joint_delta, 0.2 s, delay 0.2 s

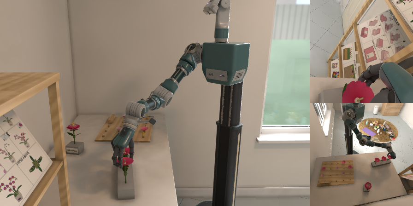R joints 49 3 -33 55 19 -60 13, 721 -5 158, 0 1 -100, 97 24 0, 67, tips 15 5 124, 24 87 126, 6 87 125, -10 42 56, -22 42 51. Torso joints 848. Base. Camera 1376 856 727, -67 -69 -28, -72 69 0

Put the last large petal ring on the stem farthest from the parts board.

R500500500500500500500502t500498500i500502500m500502500r500500500l501500500 B500500500
